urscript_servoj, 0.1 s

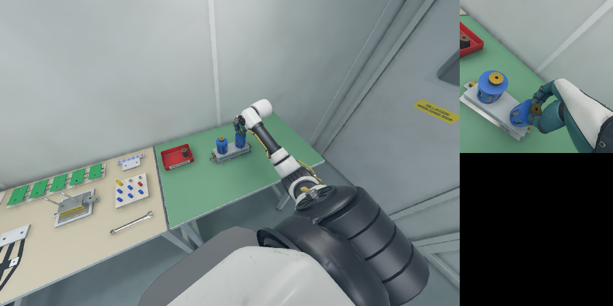R joints 18 35 94 32 -75 6, 522 -434 146, 0 0 -100, 100 -7 0, 18, tips 15 30 124, 23 63 125, 6 65 125, -9 40 58, -21 40 53. Torso joints 453. Base. Head -34 50. Camera 55 -49 701, 53 -36 -77, -56 -83 0
servoj([0.3219, 0.6137, 1.6484, 0.5555, -1.3127, 0.1119])
rq_move(206)
set_thumb([0.015, 0.030, 0.124])
set_index([0.023, 0.063, 0.125])
set_middle([0.006, 0.065, 0.125])
set_ring([-0.009, 0.040, 0.058])
set_little([-0.021, 0.040, 0.053])
set_torso([0.453])
set_base([0.000, 0.000, 0.0000])
set_head([-0.5971, 0.8736])

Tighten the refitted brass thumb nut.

servoj([0.3638, 0.4435, 1.6300, 0.1060, -1.4397, 0.5310])
rq_move(246)
set_thumb([0.016, 0.046, 0.119])
set_index([0.022, 0.056, 0.123])
set_middle([0.005, 0.055, 0.122])
set_ring([-0.010, 0.041, 0.056])
set_little([-0.021, 0.041, 0.052])
set_base([0.000, 0.000, 0.0001])
